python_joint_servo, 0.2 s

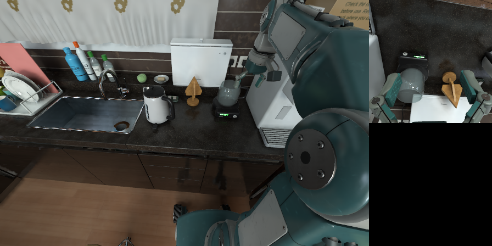R joints 11 3 83 3 89 -18, 444 -67 1230, 9 4 -100, -12 99 3, 70. Camera 22 154 1484, 69 0 -72, 0 -100 0
arm.servo_j([0.184, 0.052, 1.455, 0.054, 1.552, -0.307])
arm.gripper.move(0.070)

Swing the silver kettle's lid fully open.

arm.servo_j([0.084, 0.067, 1.474, 0.086, 1.460, -0.290])
